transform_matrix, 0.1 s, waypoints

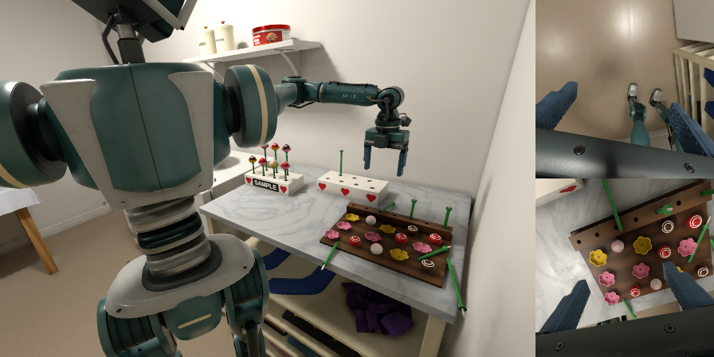R 27 -619 217, 0 0 -100, -93 -37 0, 90. L 473 317 269, 0 0 -100, 0 -100 0, 110. Base. Camera -513 -33 508, 87 -32 -38, -38 -92 -8
right matrix: 0.366 -0.931 0.004 0.027 -0.931 -0.366 -0.005 -0.619 0.006 -0.002 -1.000 0.217; gripper: 0.090
left matrix: 1.000 0.001 0.000 0.473 0.001 -1.000 0.000 0.317 0.000 0.000 -1.000 0.269; gripper: 0.110
base: 0.000 0.000 0.000

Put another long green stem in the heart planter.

right matrix: 0.367 -0.930 -0.002 0.029 -0.930 -0.367 0.001 -0.623 -0.001 0.002 -1.000 0.210; gripper: 0.050
